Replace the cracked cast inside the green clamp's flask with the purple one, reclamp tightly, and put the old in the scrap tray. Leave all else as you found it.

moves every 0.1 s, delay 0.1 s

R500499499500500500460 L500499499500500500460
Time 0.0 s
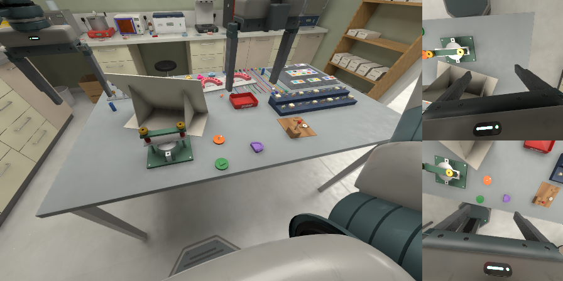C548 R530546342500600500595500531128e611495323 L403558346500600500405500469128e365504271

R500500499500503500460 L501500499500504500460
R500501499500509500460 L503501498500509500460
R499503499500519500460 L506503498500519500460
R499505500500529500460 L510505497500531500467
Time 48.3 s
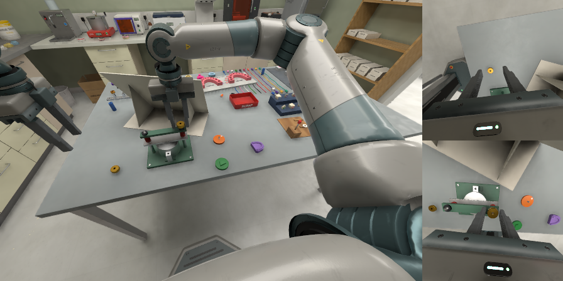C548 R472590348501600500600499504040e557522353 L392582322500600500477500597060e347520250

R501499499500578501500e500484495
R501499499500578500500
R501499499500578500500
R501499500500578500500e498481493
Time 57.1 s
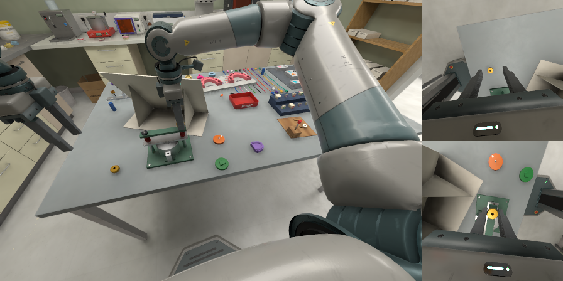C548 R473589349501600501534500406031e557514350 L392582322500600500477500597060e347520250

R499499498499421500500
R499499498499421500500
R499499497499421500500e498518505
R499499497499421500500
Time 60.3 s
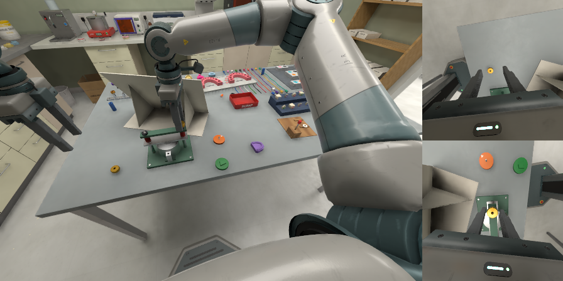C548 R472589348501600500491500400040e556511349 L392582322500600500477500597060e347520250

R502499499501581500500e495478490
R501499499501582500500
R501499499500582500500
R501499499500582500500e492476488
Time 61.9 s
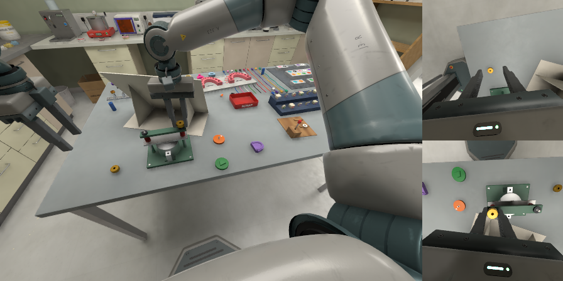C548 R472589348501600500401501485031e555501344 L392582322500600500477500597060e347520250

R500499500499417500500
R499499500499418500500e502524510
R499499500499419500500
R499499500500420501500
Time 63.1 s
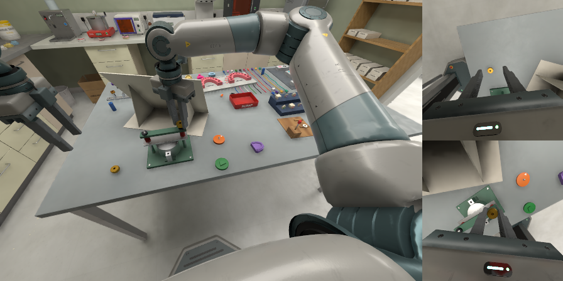C548 R472589349500600501593500463031e557520352 L392582322500600500477500597060e347520250

R500499498499421500500e497516504
R500498498499421500500
R500497498500421500500
R501497498500421500500
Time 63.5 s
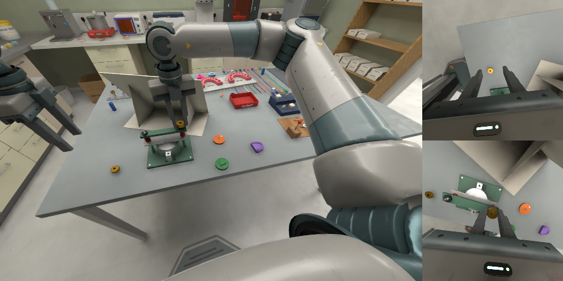C548 R472588349500600500589500546031e557525353 L392582322500600500477500597060e347520250

R501497498500436500500
R501498498500460500500
R501498499500481500500
hold
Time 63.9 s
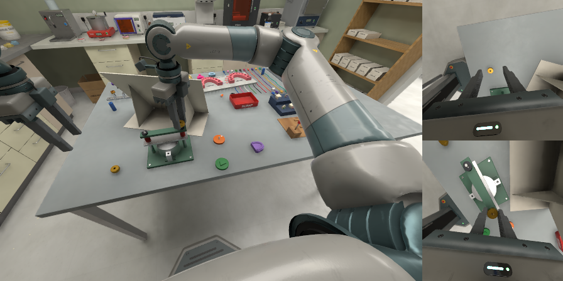C548 R472588348500600500536500593031e557529354 L392582322500600500477500597060e347520250

hold
hold
L502499500
R502495499 L506499501
R502490499 L513499503
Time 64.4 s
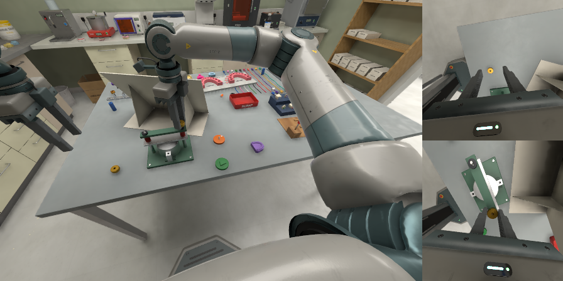C548 R472588348500600500530500595031e556529354 L392582322500600500477500597060e347520250

R505484497 L524499507
R509481496500501500500e506487497 L534499511
R519482492500503500500 L546499516
R530486490500506500500 L556499519e525490542
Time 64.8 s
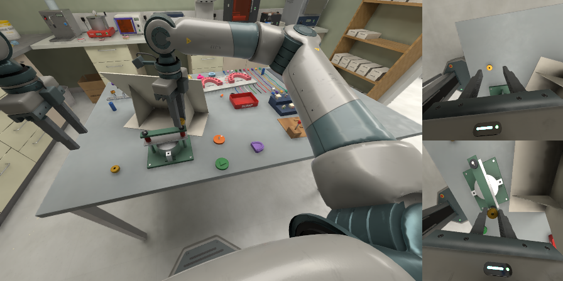C548 R473584348500600500530500595031e557527354 L398582324500600500477500597060e349519255

R543496488500508500500 L563500521e531487547
R553507488500510500500 L566500522e536487549
R560519490499511500500 L567500523e539489549
R563527494499512500500 L567500523e541491548
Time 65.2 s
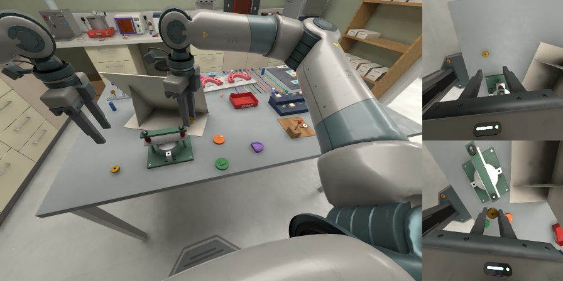C548 R484582345500600501537499593031e568525353 L415582331500600500477500597060e358515268

R564533498499512500500 L567500522e544492547
R564536501500512499500 L566500522e546493545
R563538502500511499500 L562503521
R562538504500511499500 L557507519
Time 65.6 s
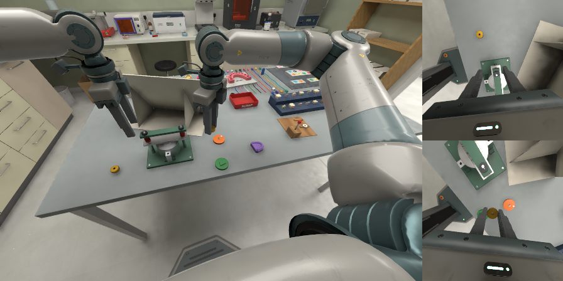C548 R504592344500600500549500587031e588531350 L436582338500600499477501597060e372511283

R556541504500510500500 L547511515
R549544503500509500500 L537513512
R538546501500507500500 L524514508
R527545500500505499500e527523487 L513513504
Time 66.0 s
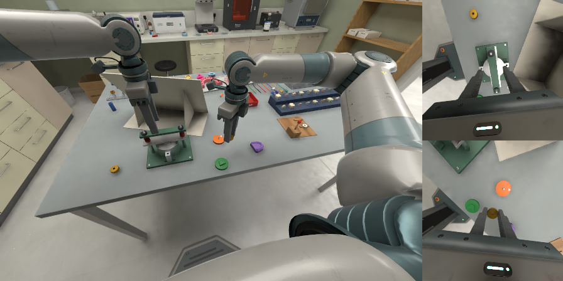C548 R522605345499600500559500581031e606541343 L452585343499600499477501597060e383512294

R516541500 L505509501e505504505
R508534499 L501505499
R503524499
R501514499
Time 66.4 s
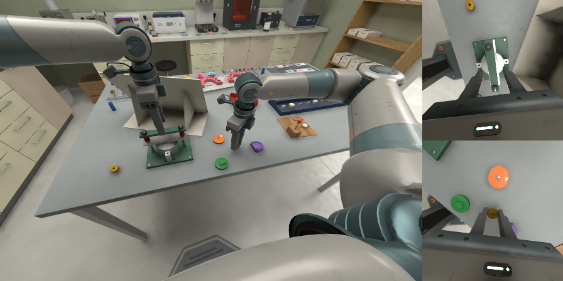C548 R529619346500600499562500578031e613547340 L456588345500600500477500597060e386513296

R500507499
R499502499
hold
hold
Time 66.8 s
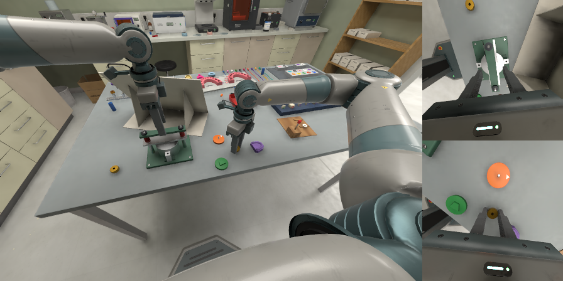C548 R529623346500600500562500578031e613549340 L456589345500600500477500597060e386513296

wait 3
L498499499
hold
hold
L498499498
hold
hold
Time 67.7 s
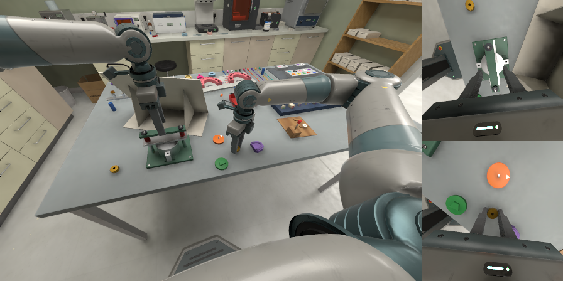C548 R529623346500600500562500578031e613549340 L455589345500600500477500597060e386513296

hold
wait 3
R499499499500501500515 L500503499
R499498499 L500507499
R499496499 L500513499
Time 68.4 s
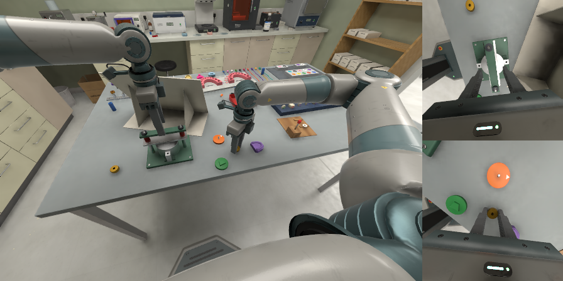C548 R529623346500600500562500578032e613549340 L455589345500600500477500597060e386513296

R499494499 L499519499501500500500
R499490499 L499524498
R499484498 L499527498
R499474499500499500500 L499526498
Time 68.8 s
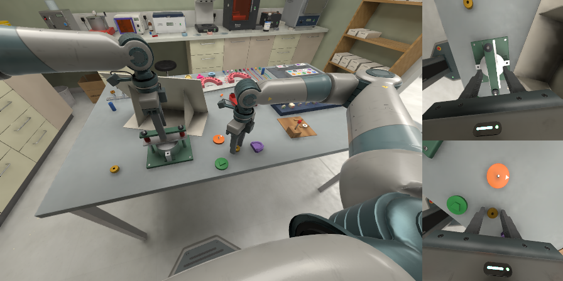C548 R529621346500600500563500578046e613549340 L455594345500600500477500597060e385516297

R499463499 L499523498
R498449500500498500500 L499518498
R496438501500497500500 L500512498
R494431502500495500500e493465501 L500506499
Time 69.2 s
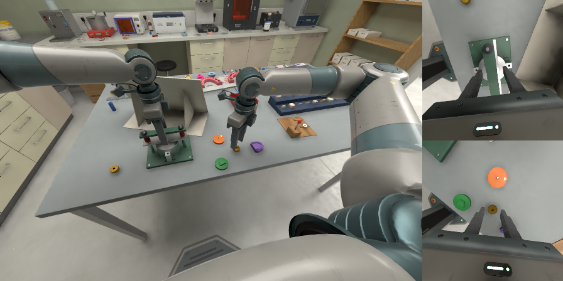C548 R529611346500600500562500578046e613544339 L455602344500600500477500597060e385521298

R493430502500494500540
R493436502500494500540
R493446502500494500540 L499500499500500500470
R494461502500495500540
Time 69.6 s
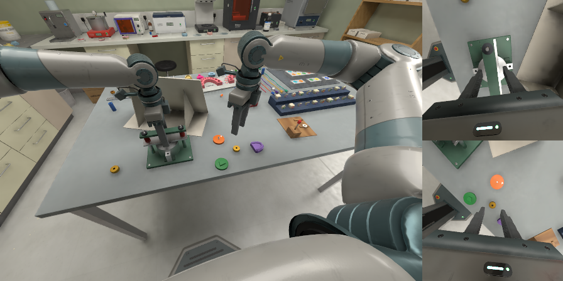C548 R527591347500600500558500582046e611534340 L455604345500600500477500597060e385522299

R495475501500496499540
R497490500500497499540
R498500499
R499504499
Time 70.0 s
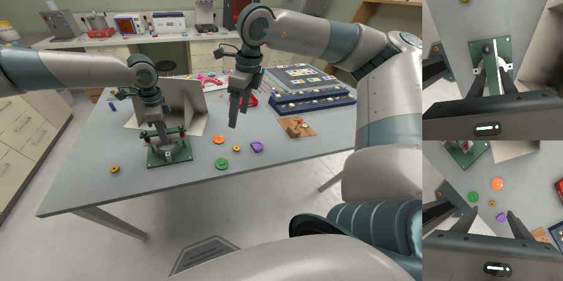C548 R526581348500600500553500585086e608529340 L455604345500600500477500597040e385522299

hold
hold
hold
hold
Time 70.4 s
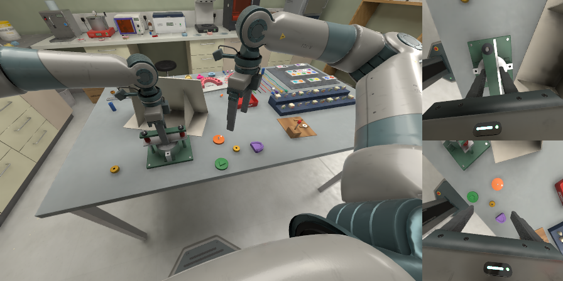C548 R526582348500600500553500585109e608530340 L455604345500600500477500597040e385522299

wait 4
R498499499
hold
hold
hold
R499499498
hold
hold
L500496499
L500492499
L500485499e502491498
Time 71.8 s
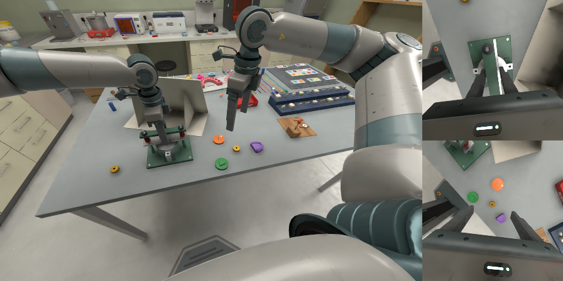C548 R525582348500600500553500585109e608530341 L455604345500600500477500597040e385522299

L500476498e502486496
L500467498e502482495
L500459498e502481494
L499457498e502481494
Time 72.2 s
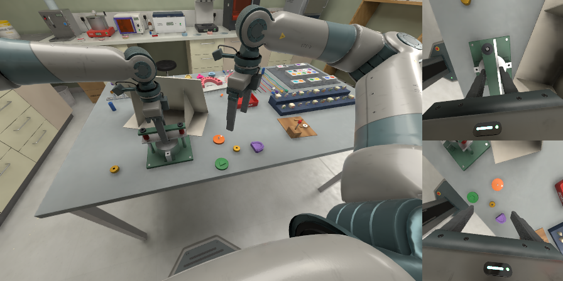C548 R525582348500600500553500585109e608530340 L455600344500600500477500597040e385518297

R498499499 L499457498e503481494
R494499497 L498459498e502483494
R487499495 L497461498e501483493
R477499491 L490465495e495486490
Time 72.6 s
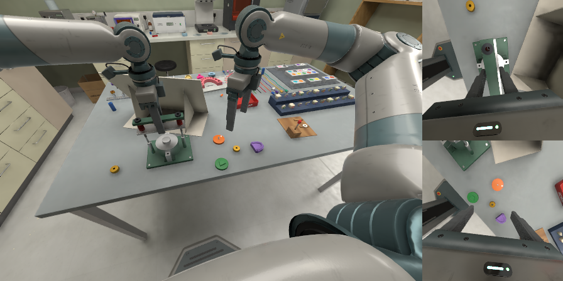C548 R525582348500600500553500585109e607530341 L455587344500600500477500597040e386512295

R466499488 L481470492e487489485
R453499485e456490517 L467478487e477494479
R443500483e445489519 L456486483e468499473
R435500483e437489519 L447491479e461503468
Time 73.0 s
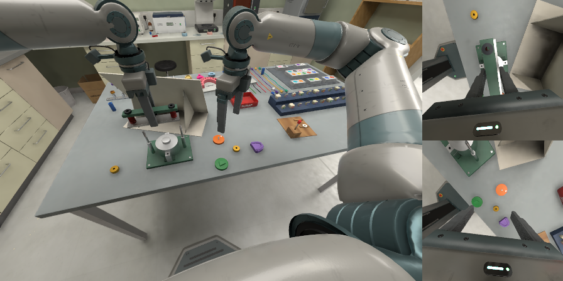C548 R516582345500600500553500585109e599528344 L450578343500600500477500597040e382508291

R432500484 L441494477e458506464
R431500489 L439496476e457509461
R431500493 L438497476e459510459
R431500498 L439497476e461511458
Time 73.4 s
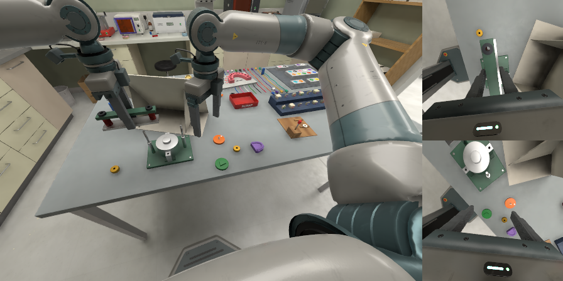C548 R495582341501600500553500585109e579524350 L433576337500600501477500597040e369510279

R431501502 L439497476e464512457
R433502505 L439496476e466513457
R437504507 L439496477e469514457
R446506507 L443496478e473513459
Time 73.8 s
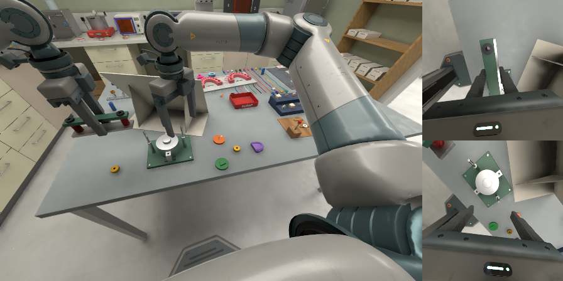C548 R473583342501600499553500585109e557522352 L413577330500600500478500597040e357513265

R457508506 L450497480e478512464
R471509504 L461497483e484509472
R483509502 L471496488e489507480
R492506501 L484496492e494504489
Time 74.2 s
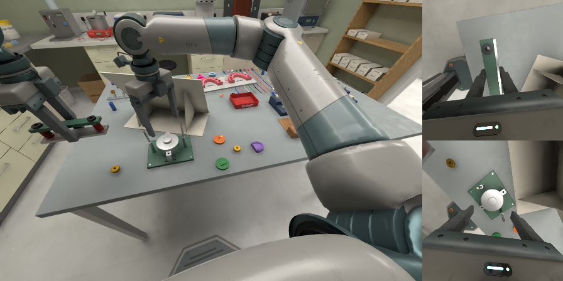C548 R458585344501600499553500585109e542524352 L396577324500600500477500597040e349517253

R498503500501500501500 L493496496e498502496
Le500501501
hold
L501496499
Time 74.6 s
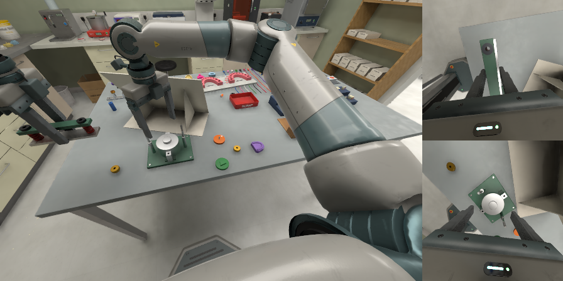C548 R456587344501600500553500585109e540525352 L392577322500600500477500597040e348518250

hold
hold
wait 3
R502499499 L503496499
R504499500 L504496499
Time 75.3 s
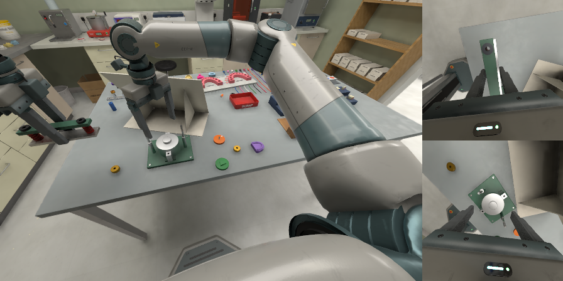C548 R456587344500600500553500585109e540525352 L392577322500600500477500597040e347518250

hold
hold
hold
L502496499
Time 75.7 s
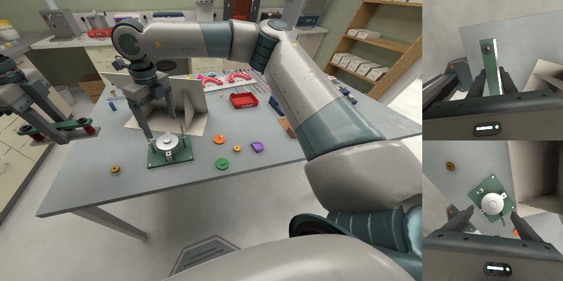C548 R456587345500600500553500585109e541525352 L392577322500600500477500597040e348518250

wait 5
R501504499
R501512499
R502525498
R502536499
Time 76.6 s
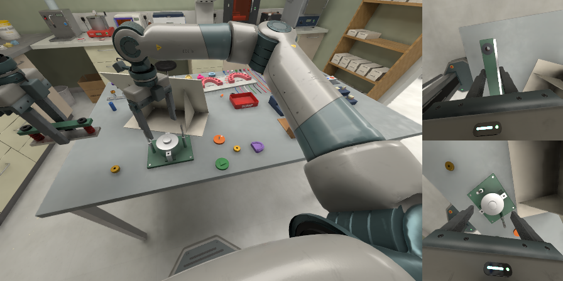C548 R456589345500600500553499585109e541526352 L392577322500600500477500597040e348518250

R502546499
R502551499
R501550498
R501543498
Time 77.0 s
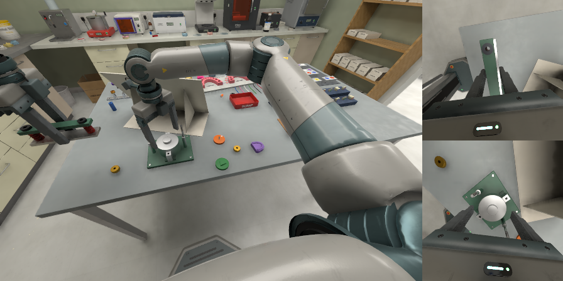C548 R456604345501600500553500585109e541534354 L392577322500600500477500597040e348518250

R501532499
R502521499
R502511499
hold
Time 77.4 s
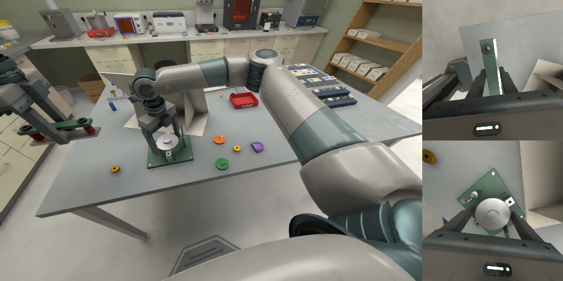C548 R456614344500600500553500585109e540541355 L392577322500600500477500597040e348518250

hold
R501499499
R501499499500500500473
hold
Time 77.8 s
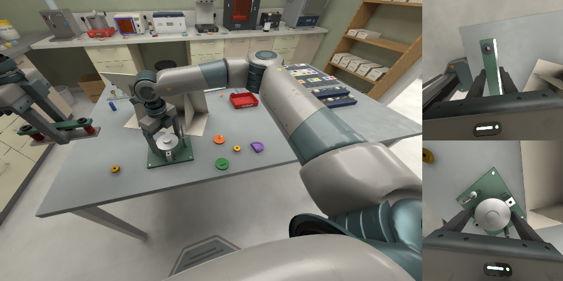C548 R456615344500600500553500585107e541542355 L392577322500600500477500597040e348518250

hold
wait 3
R501494499
R501489499
R501480499
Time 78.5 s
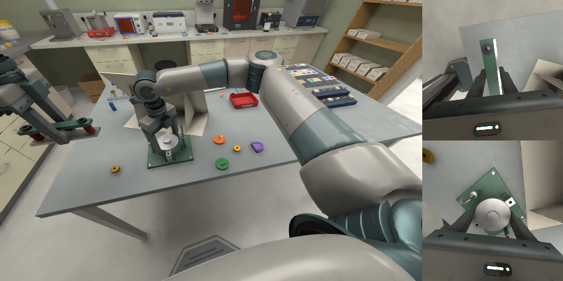C548 R456615344501600500553500585091e540542355 L392577322500600500477500597040e348518250

R501470499
R502459499
R502452499e500471496
R502447499
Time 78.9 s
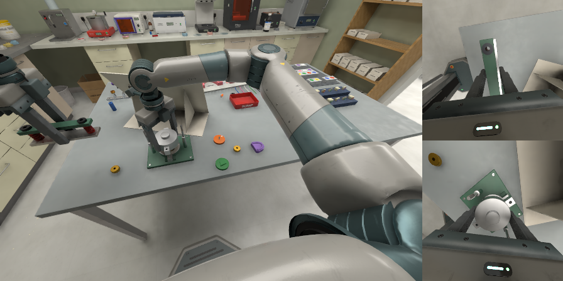C548 R456606344500600500553500585091e541538354 L392577322500600500477500597040e348518250

R503446499
R508449498500501500500
R516455497500502501500
R529464495500504501500
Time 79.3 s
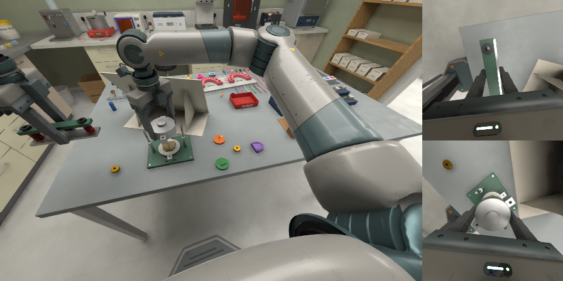C548 R457590344500600500553500585091e541528353 L392577322500600500477500597040e348518250

R542473493500506500500
R555482492500509500500
R565489490500510500500e559495500
R571495491500511500500e567499498
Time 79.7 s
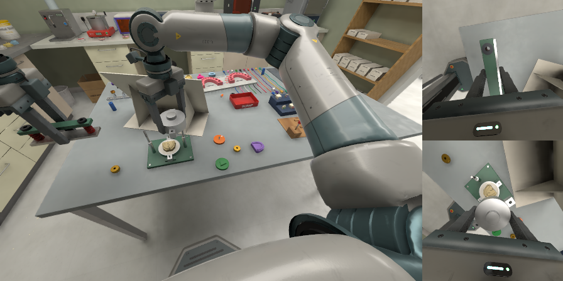C548 R470582342500600501559500581091e552523352 L392577322500600500477500597040e348518250

R575499494499511500500e570500494
R575504499499512499500
R573508505499512499500
R570514513500512499500
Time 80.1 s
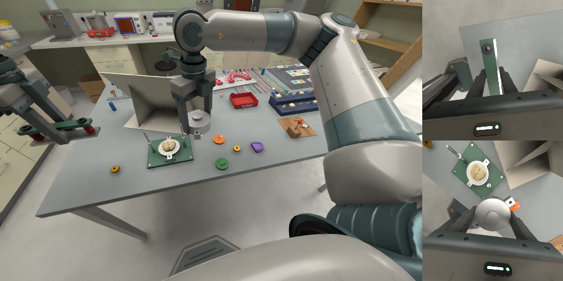C548 R492582341499600500569500573091e574522351 L392577322500600500477500597040e347518250

R566519521500511500500
R562524530500511500500e559524484
R557526538500511500500e551525484
R552527544500511499500e543523485 L501496499
